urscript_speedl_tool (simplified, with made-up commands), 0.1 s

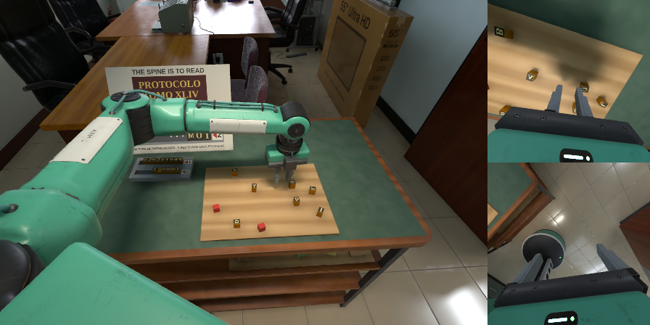R 522 277 60, 0 100 0, 91 0 -42, 110. L 116 541 475, -1 100 0, 99 1 16, 26. Base. Head 25 45. Camera 601, 0 71 71, 100 0 0

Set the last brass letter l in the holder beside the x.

right: speedl(in_tool([0.000, 0.000, 0.000, 0.00, 0.00, 0.00]), a=5)
right: rq_move(0)
left: speedl(in_tool([-0.048, 0.252, 0.002, 0.01, -0.05, 0.93]), a=5)
left: rq_move(195)
set_base([0.000, 0.000, 0.00])
set_head([0.00, 0.00])
